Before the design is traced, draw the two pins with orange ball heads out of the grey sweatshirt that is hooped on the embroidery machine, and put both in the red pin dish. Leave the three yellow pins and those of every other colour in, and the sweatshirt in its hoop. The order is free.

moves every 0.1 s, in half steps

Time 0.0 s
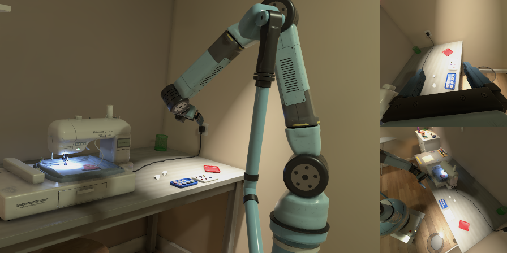C508 R509541632529540587590519461094e567442547

R500498500500500500460
R485508501496494497460
R461522502492482490460
R443534501487474485460
R436540501485470485460
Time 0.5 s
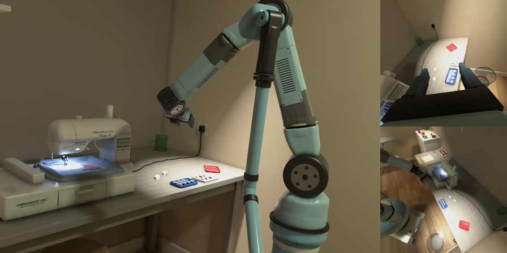C508 R500547632520544587596509473068e563444549

R433542501485470485460
R429546500486470487462
R425550497486470487500
R424552495484468487500
R426552491484468487500
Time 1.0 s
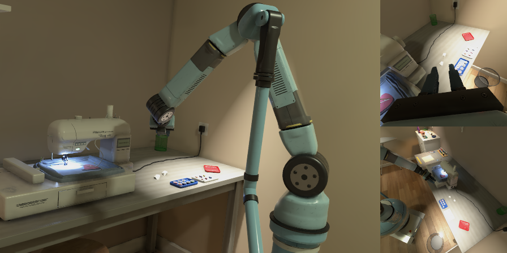C508 R480560632502555584600494501026e553449554

R431550490486468489500
R433550488486466491500
R434548485486466491500
R434544483486466491500
R437544481485466493500
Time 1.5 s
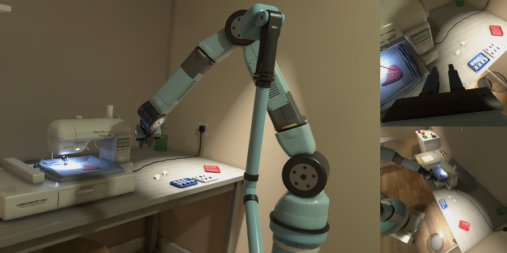C508 R462574628484566574594487532026e544454559

R437540481487466495500
R437538479487464495500
R435534477487464495500
R436532475486464497500
R438526473488464500500e480516516
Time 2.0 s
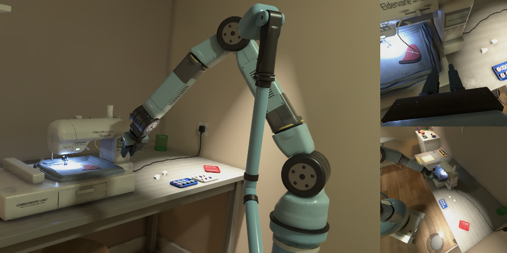C508 R445584623465575557578489562026e539459566

R440518474489466502500
R440512474491466504500
R443508478491464506500
R451504480491466506500
R460500484493472507500
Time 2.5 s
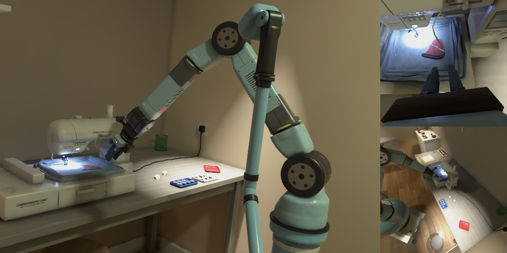C508 R430588617448577537555498583026e535463571

R474498487495482505500
hold
hold
hold
hold
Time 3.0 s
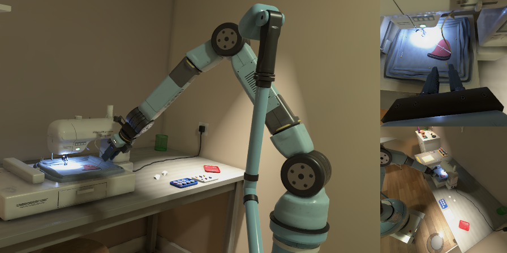C508 R428588615445577532551500586026e535464572

hold
R500496500
R500494502
hold
hold
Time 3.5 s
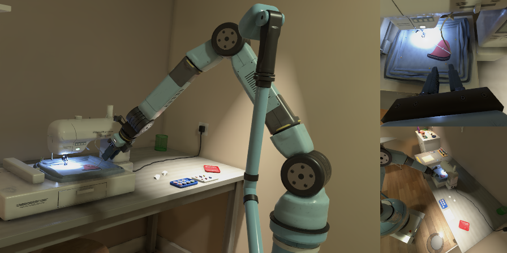C508 R428587616445577533551500586026e535464572

R496500501
R481510513500498500500
R466520526
R465526530500498500500
R473528523
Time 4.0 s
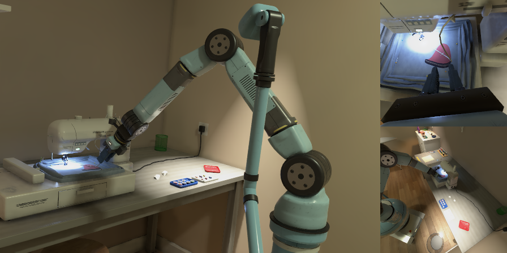C508 R422592621444577532549500587026e530469576

R485522513
R493514505
R498504500
hold
hold
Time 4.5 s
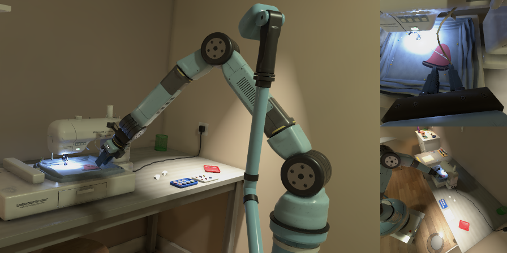C508 R420595622444577532549500587026e527472578

R500498500
hold
hold
R500496498500500500497
R498500500
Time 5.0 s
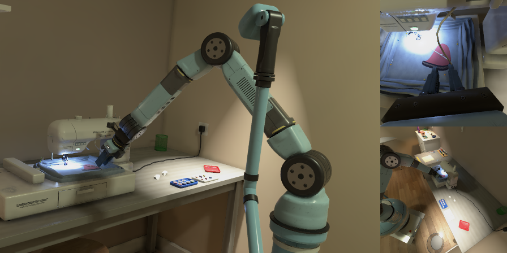C508 R420596622444577532549500587023e527472578

R498504500
R498508500500500500497
R500506500
R500506500500500500497
R500506500
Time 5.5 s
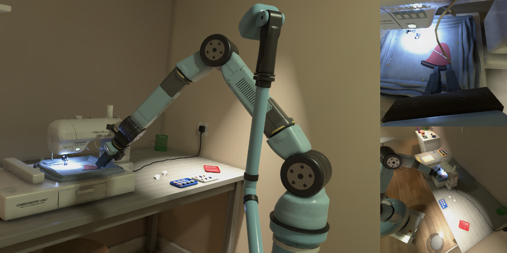C508 R420598622444577532549500587017e527473580

R500508500
R500506500
R500504500
R500504498
R500504500
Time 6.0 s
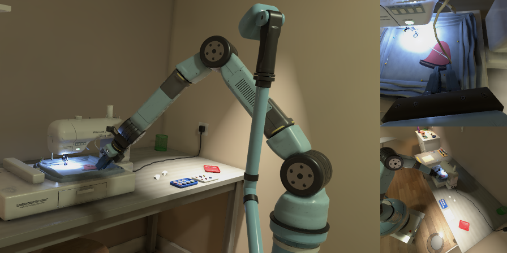C508 R420600622444577532549500587017e527475582

R500498500500500500497
hold
hold
hold
hold
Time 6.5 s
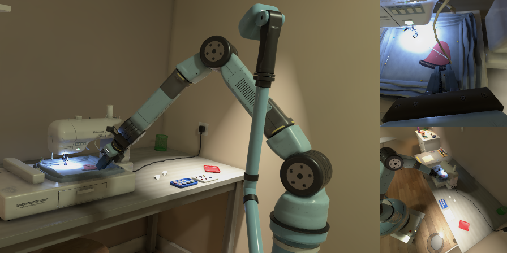C508 R420600622444577532550500587014e527475582

hold
R500498498500500500497
hold
R500498500500500500497
hold
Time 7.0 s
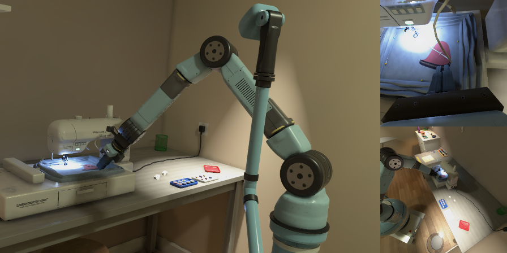C508 R420600622444577532550500587006e527475582

R500498500500500500497
hold
hold
hold
R507494493
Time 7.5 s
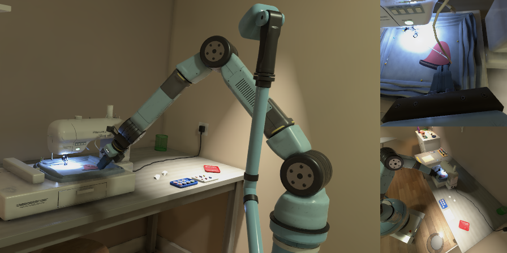C508 R420600622444577532550500587003e527475582

R517490487500500500507
R526488485
R529486486
R526472485
R524458491
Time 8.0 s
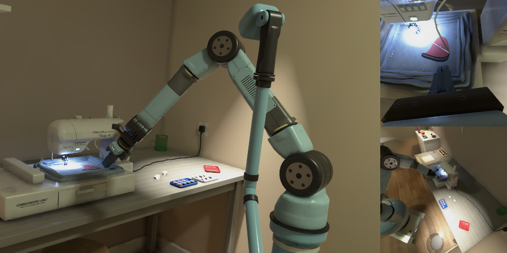C508 R426595618444576532549500587003e533470582

R533450509500502500500
R549452530500504500500
R565468554502510500500
R575488572502514500500
R579498581500516500500
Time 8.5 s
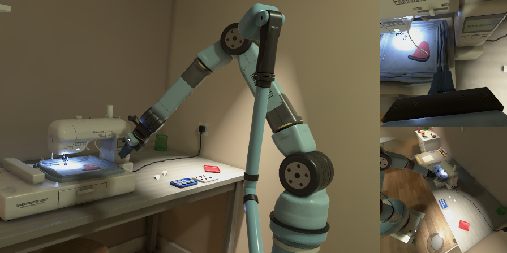C508 R442587631446576537556500583003e544462581

R579500581500516500500
R579500583502516500500
R579500583502516500500
R579500581500516500500
R579500581500516500500
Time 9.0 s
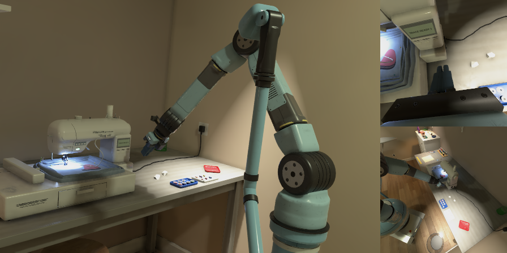C508 R464588653452576544568500573003e557461591

R579502581502516500500
R579504581502516500500
R579506581502516500500
R579506581502516500500
R579506581502516500500
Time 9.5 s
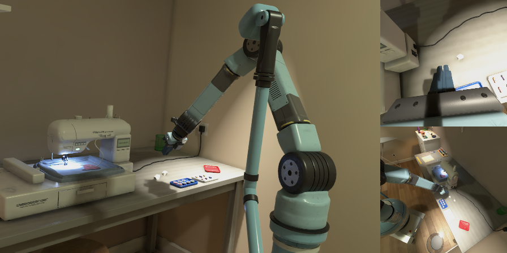C508 R485590676459575552578499563003e568462601

R579508581500516502500
R579510581500516502500
R579510581502516500500
R580510579502516500500
R580514579502516500500
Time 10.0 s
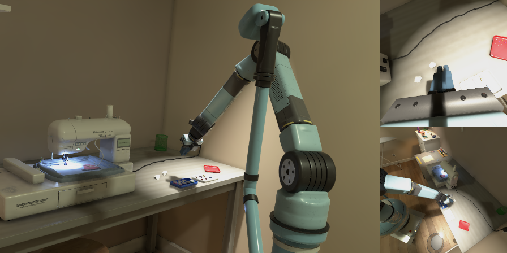C508 R507594697466574558586500550003e578466610

R580514579502516500500
R578516579502516500500
R578516579502516500500
R580516579500516500500
R580516579500516500500
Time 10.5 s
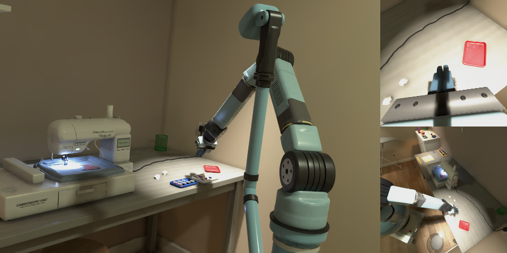C508 R528599719475574563593500537003e585473619

R578516579502516500500
R576518577502516500500
R575520572502514500500
R563526562502510500500
R548530546502508500500
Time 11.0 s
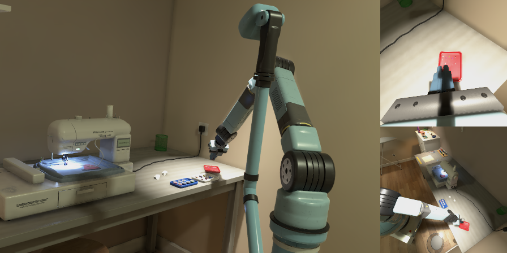C508 R546606738482573566597500526003e590482628

R527528528
R512524513e507522518
R502514500e500512508
R500502498e502504502
hold
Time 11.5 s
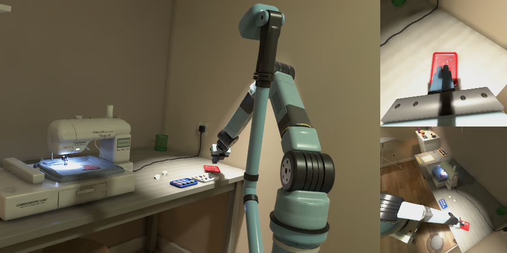C508 R549610741483573567597500525003e592487633

hold
hold
hold
hold
R498496498
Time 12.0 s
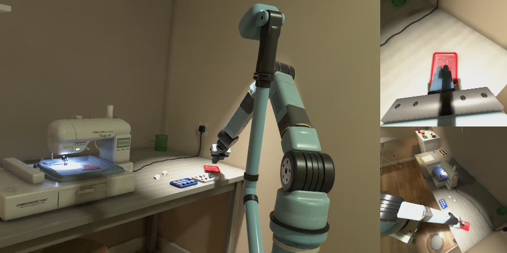C508 R549610741483573567597500525003e592487633

hold
hold
hold
R492510509498500500500
R484524517
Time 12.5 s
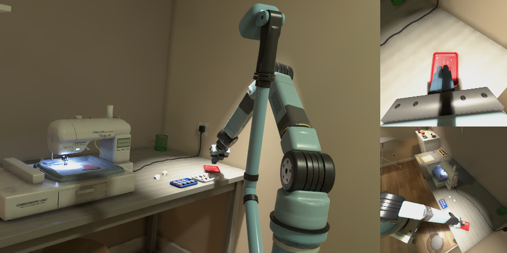C508 R548612742483573566597500525003e591488633

R480532520
R487532516
R490526510
R495518503
R498508500
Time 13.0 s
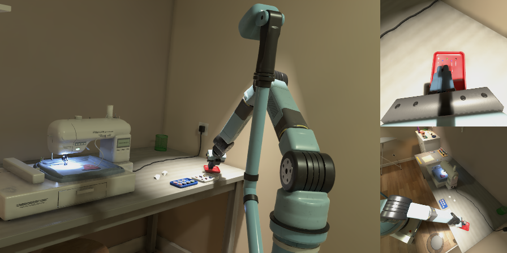C508 R545620745483573566597500525003e588495638

R498504500500500500511
R500500500
hold
hold
hold
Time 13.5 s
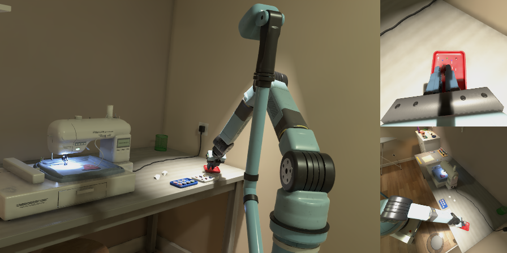C508 R545620745483573566597500525014e588496638

hold
R502476492
R501454484500500500512
R492436470500502500500
R478436457498504502500
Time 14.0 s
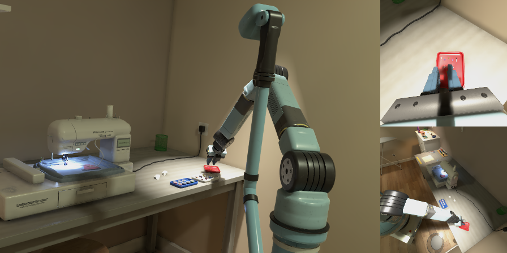C508 R544611741484573566597500524026e586489633

R457446440496508501500
R439464428494512501500
R424474419493514503500
R426476420493514503500e408468432
R426478420493514503500e429472439
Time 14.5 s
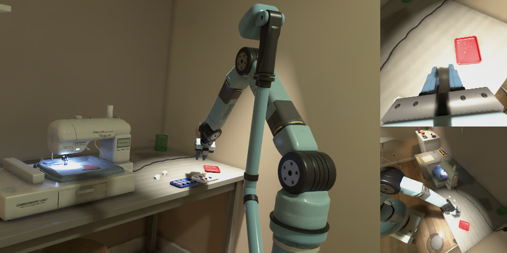C508 R527603722489577563599504513026e564477616

R424478419493514503500e450474447
R424480419494514501500e470478457
R424480419494514501500e479480463
R426480420493516503500e477482463
R424478419493514503500e477484465
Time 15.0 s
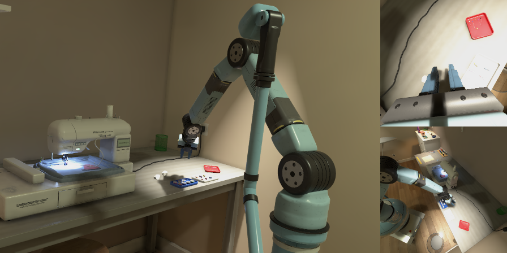C508 R506598700495580560600506499026e555470604

R426480422493514503500
R426480422493514503500
R423480419493514503500
R424482419493514503500
R424482421493514503500
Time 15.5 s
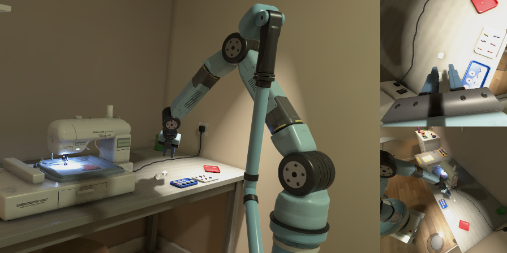C508 R486593679501583555599508486026e548468596

R424484421493514503500
R424484419493514503500
R424486419493514503500
R424486419493514503500
R424488419494514501500
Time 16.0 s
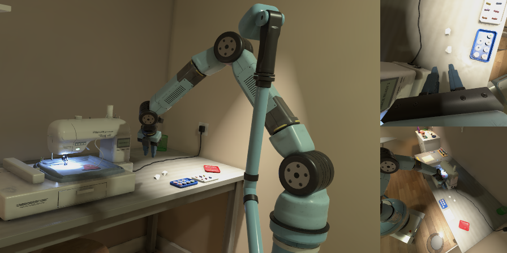C508 R466590658506587550596510473026e540469589

R423488419493514503500
R423490419493516503500
R424490419493516503500
R423492419493514503500
R424490421493514503500
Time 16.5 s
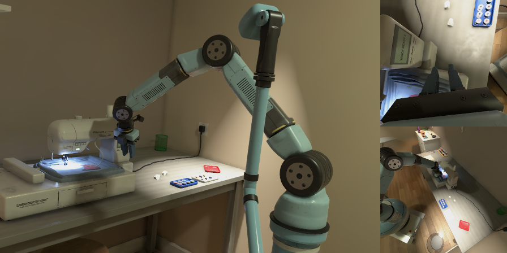C508 R445588636510590543591510459026e529474583

R423494419493514503500
R423494417493514503500
R423494419493514503500
R424494421493514503500
R423494419493514503500
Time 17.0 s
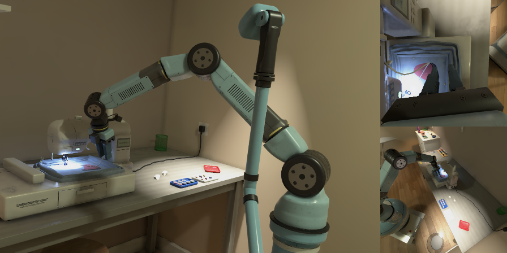C508 R424587615513592536584509446026e516483577

R423494417493514503500
R423494417495514503500
R422496421495516503500
R421500425493514503500
R419510445495510503500
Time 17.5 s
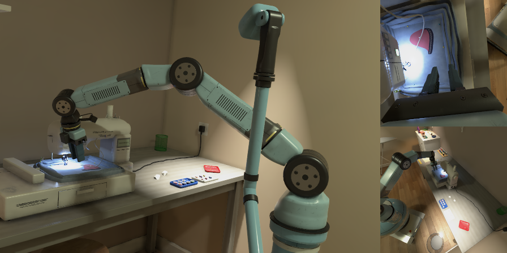C508 R403586594515595529576507435026e501497568

R421520466497506504500
R440532492
R463538513
R480532516500500500500
R492524509
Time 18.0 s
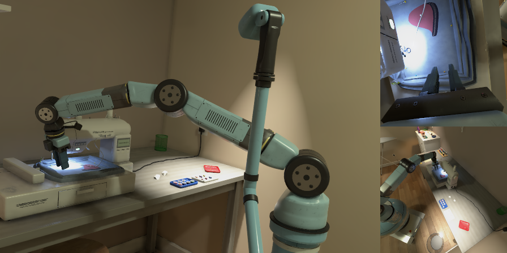C508 R391595594515595527575507434026e490516565

R500512502
hold
R500498500
R500500498
hold
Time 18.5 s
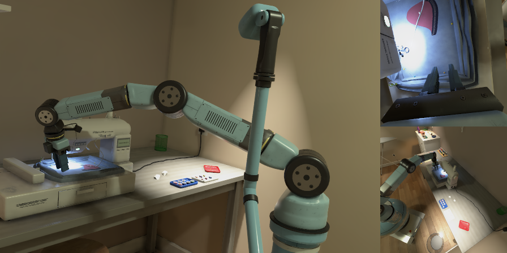C508 R391597594515595528575507434026e490517565

hold
hold
R500498500500500500497
R500502500
R500506500
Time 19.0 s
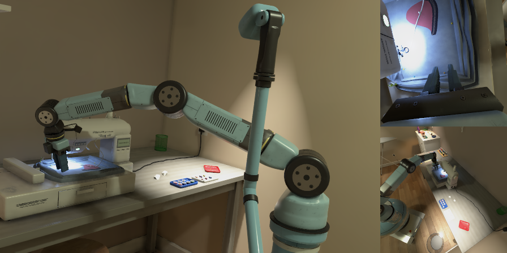C508 R391597594515595527575507434023e490517565

R500508500500500500497
R500508500
R498510500500500500497
R498508500
R500508498
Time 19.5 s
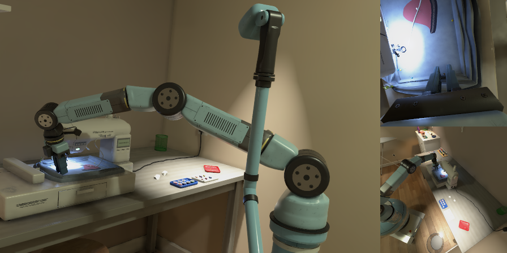C508 R391600594515595527575507434017e489519565

R500504498500500500497
R500504500
R500498500
hold
hold
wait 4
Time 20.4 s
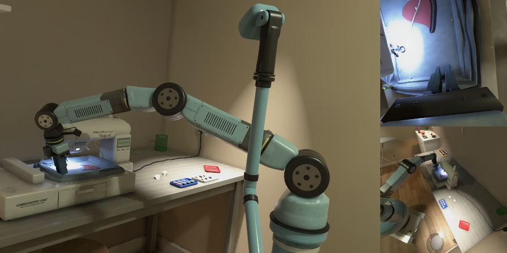C508 R391601594515595527575507434014e489519565

R500498500500500500497
hold
R500500500500500500497
hold
R500500498500500500497
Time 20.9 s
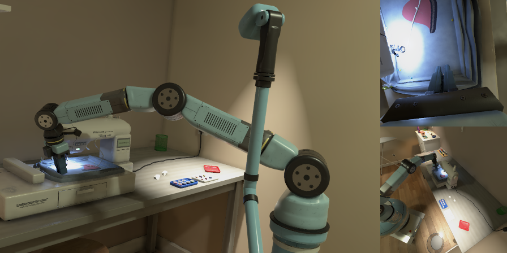C508 R391601594515595527575507434009e489519565

hold
hold
R500500498500500498497
hold
hold
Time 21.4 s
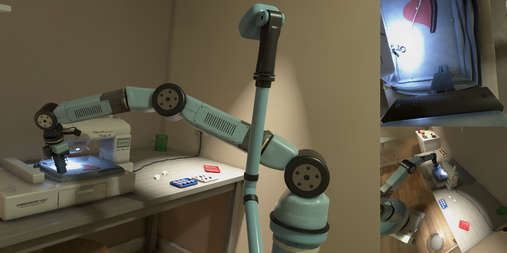C508 R391600594516595528575507434003e489520565

R502500498500500500507
hold
hold
R500500498500500500507
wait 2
R508498491
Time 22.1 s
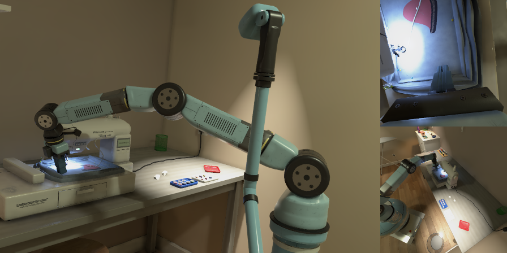C508 R391600594515595528575508434003e489519565

R517496485
R525492477
R528486475
R525474477
R526460483
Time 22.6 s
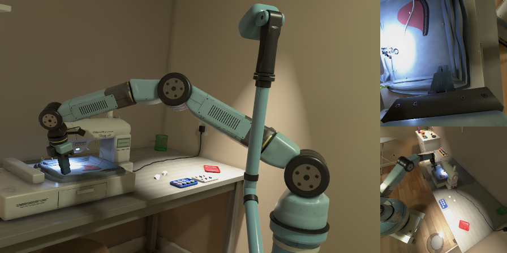C508 R396598589515595528575508434003e493509564

R535450497
R550450516500496498500
R567464544503492496500
R576484566505488497500
R578496579507486497500
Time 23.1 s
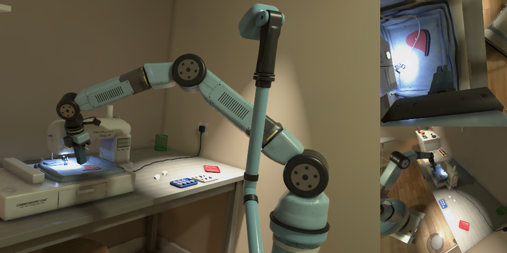C508 R411589597515594531578508438003e505492569

R578498579507486497500
R578498579507486497500
R577496581507486497500
R576498579507486497500
R577498581507486497500
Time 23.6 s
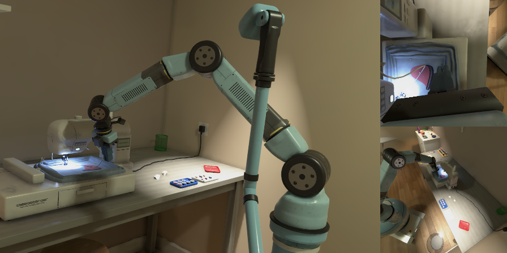C508 R432589618512592538586509450003e519479577

R577498581507486495500
R578498579507486495500
R578500579507486497500
R577498581507486497500
R577500581507486497500
